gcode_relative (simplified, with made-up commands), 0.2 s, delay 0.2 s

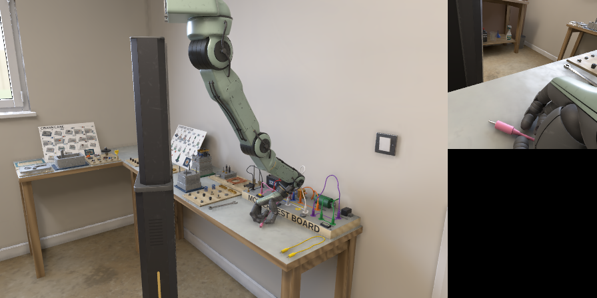R 340 218 -12, -21 -37 -91, -88 48 0, 4, tips 23 40 128, 24 73 130, 8 52 90, -14 49 79. Base. Camera -58 -1091 671, 16 96 -23, 99 -16 0

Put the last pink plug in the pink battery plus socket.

G91 G1 X0.0 Y0.0 Z0.0 A0.0 B0.0 C0.0 S0.0
M100 (thumb) 0.1 4.8 0.6
M100 (index) 0.4 -5.0 0.8
